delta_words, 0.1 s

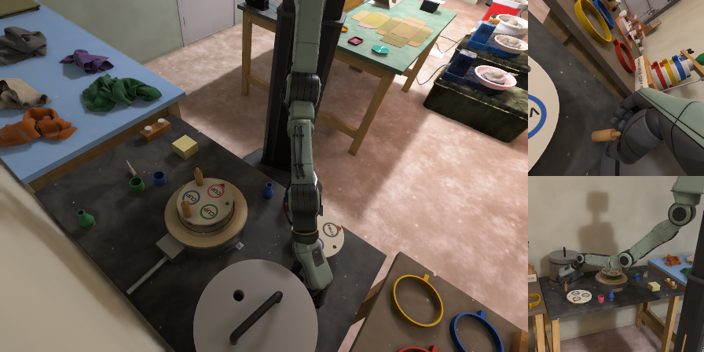R 154 750 224, -30 93 -22, 59 0 -80, 33, tips 19 30 149, 30 83 150, 8 83 150, -13 48 80. Base. Camera 816, 6 78 63, 100 -8 0

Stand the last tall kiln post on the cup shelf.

R down 4 tipaway 0 close 8t500504500i500495500m500496500r500500500 B500500500
